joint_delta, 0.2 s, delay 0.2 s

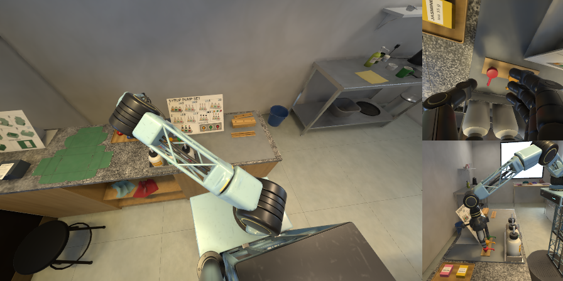R joints -49 65 -35 70 36 67 94, 735 400 116, -18 -7 -98, 10 -99 5, 65, tips 0 -45 176, 30 42 178, 0 43 178, -30 43 178. Torso joints 660. Base. Camera 11 185 941, 56 -15 -81, -26 -97 0

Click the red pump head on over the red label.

R501509506505505479495499t500500500i500499500m500500500r500500500 B500500500
